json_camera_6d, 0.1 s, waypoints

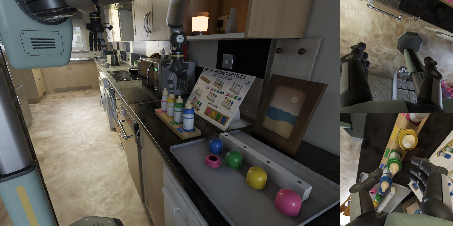R 36 -123 898, 0 93 37, 57 -30 76, 62, tips 0 -41 145, 23 39 146, 0 40 146, -23 39 146. L -411 -376 1038, 0 93 37, 63 29 -72, 126, tips 0 76 145, 23 -74 147, 0 -74 147, -23 -74 147. Base. Camera 1331, 0 -93 -37
{"right": {"position": [0.036, -0.123, 0.898], "rotation": [-0.819, -0.218, 0.531, 0.574, -0.304, 0.760], "gripper": 0.062, "thumb": [0.000, -0.041, 0.145], "index": [0.023, 0.039, 0.146], "middle": [0.000, 0.040, 0.146], "ring": [-0.023, 0.039, 0.146]}, "left": {"position": [-0.411, -0.376, 1.038], "rotation": [0.773, -0.237, 0.588, 0.634, 0.288, -0.718], "gripper": 0.126, "thumb": [0.000, 0.076, 0.145], "index": [0.023, -0.074, 0.147], "middle": [0.000, -0.074, 0.147], "ring": [-0.023, -0.074, 0.147]}, "base": [0.000, 0.000, 0.000]}

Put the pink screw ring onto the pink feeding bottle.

{"right": {"position": [0.071, -0.092, 0.805], "rotation": [-0.933, -0.137, 0.332, 0.359, -0.341, 0.869], "gripper": 0.062, "thumb": [0.000, -0.041, 0.145], "index": [0.023, 0.040, 0.146], "middle": [0.000, 0.039, 0.146], "ring": [-0.023, 0.039, 0.147]}, "left": {"position": [-0.411, -0.376, 1.037], "rotation": [0.773, -0.235, 0.590, 0.635, 0.284, -0.719], "gripper": 0.126, "thumb": [0.000, 0.076, 0.145], "index": [0.023, -0.074, 0.147], "middle": [0.000, -0.074, 0.147], "ring": [-0.023, -0.074, 0.147]}, "base": [0.000, 0.000, 0.000]}
